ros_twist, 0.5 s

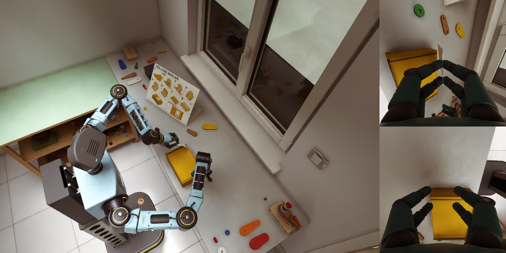R 531 -139 891, 0 0 -100, -100 -3 0, 40, tips 19 -29 131, 19 28 131, -19 28 131, -19 -28 131. L 490 116 942, 67 2 -74, 74 3 67, 0, tips 18 4 130, 19 -7 130, -19 -5 129, -19 6 130. Base. Camera 217 -582 2197, 27 49 -83, 88 -47 0

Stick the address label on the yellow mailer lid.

right_twist: {linear: {x: 0.000, y: -0.002, z: 0.000}, angular: {x: 0.00, y: 0.00, z: 0.00}}
right_gripper: {position: 0.041}
right_thumb: {thumb_x: 0.000, thumb_y: 0.000, thumb_z: 0.000}
right_index: {index_x: 0.000, index_y: 0.000, index_z: 0.000}
right_middle: {middle_x: 0.000, middle_y: 0.000, middle_z: 0.000}
right_ring: {ring_x: 0.000, ring_y: 0.000, ring_z: 0.000}
left_twist: {linear: {x: 0.001, y: -0.210, z: -0.003}, angular: {x: 0.01, y: 0.00, z: 0.01}}
left_gripper: {position: 0.000}
left_thumb: {thumb_x: 0.000, thumb_y: 0.000, thumb_z: 0.000}
left_index: {index_x: 0.000, index_y: 0.000, index_z: 0.000}
left_middle: {middle_x: 0.000, middle_y: 0.000, middle_z: 0.000}
left_ring: {ring_x: 0.000, ring_y: 0.000, ring_z: 0.000}
cmd_vel: {linear: {x: 0.000, y: 0.000}, angular: {z: 0.000}}
